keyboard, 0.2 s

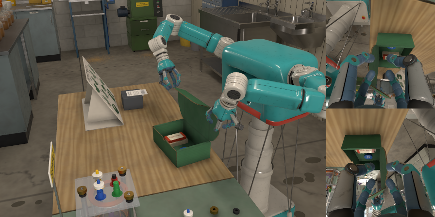R 24 557 1428, 30 81 -50, 87 -45 -22, 34, tips 0 -24 123, 23 0 123, 0 24 123, -24 0 123. L 181 565 1055, -15 86 48, -36 41 -84, 35, tips 0 24 123, 24 0 123, 0 -24 123, -24 0 123. Base. Camera 777, -1 43 90, 100 3 0

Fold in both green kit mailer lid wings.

R> d1 f1 L> d10 r5 w11 i3 q1 j2 x1
